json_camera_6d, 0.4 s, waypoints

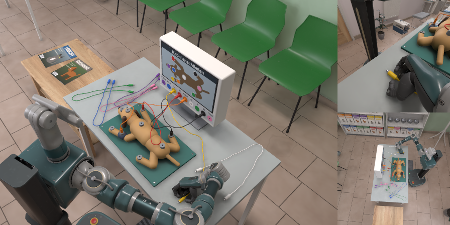R 60 387 1287, -24 90 36, -87 -37 32, 15, tips 17 26 107, 17 68 108, 7 44 74, -10 40 66, -22 39 60. Base. Camera 1209, 0 -67 -74
{"arm": {"position": [0.060, 0.387, 1.287], "rotation": [-0.425, 0.238, -0.873, -0.872, -0.367, 0.324], "gripper": 0.015, "thumb": [0.017, 0.026, 0.107], "index": [0.017, 0.068, 0.108], "middle": [0.007, 0.044, 0.074], "ring": [-0.010, 0.040, 0.066], "little": [-0.022, 0.039, 0.060]}, "base": [0.000, 0.000, 0.000]}

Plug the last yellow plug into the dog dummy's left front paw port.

{"arm": {"position": [0.060, 0.390, 1.290], "rotation": [-0.431, 0.238, -0.871, -0.868, -0.372, 0.328], "gripper": 0.013, "thumb": [0.018, 0.029, 0.106], "index": [0.017, 0.066, 0.107], "middle": [0.007, 0.044, 0.074], "ring": [-0.010, 0.040, 0.066], "little": [-0.021, 0.039, 0.060]}, "base": [0.000, 0.000, 0.000]}
